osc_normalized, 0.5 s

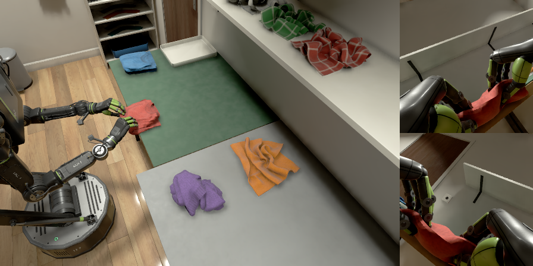R 521 -43 821, 76 45 -47, 41 23 88, 5, tips 17 32 126, 26 52 126, 6 52 127, -13 48 122, -28 49 109. L 491 41 816, 75 -45 -48, -41 24 -88, 6, tips 15 -34 125, 22 -55 127, 4 -55 127, -13 -48 122, -28 -49 109. Base. Camera 438 -1016 1803, 28 59 -76, 90 -43 0

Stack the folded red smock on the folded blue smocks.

[0.000, 0.000, 0.000, 0.000, 0.000, 0.000, 1.00, 0.000, 0.000, 0.000, 0.000, 0.000, 0.000, 0.000, 0.000, 0.000, 0.000, 0.000, 0.000, 0.000, 0.000, 0.000, 0.000, 0.000, 0.000, 0.000, 0.000, 0.000, 0.00, -0.020, 0.288, 0.063, 0.008, -0.242, 0.031, 0.003, -0.198, 0.018, 0.000, -0.195, 0.002, 0.002, -0.167, 0.001, 0.000, 0.000, 0.000]
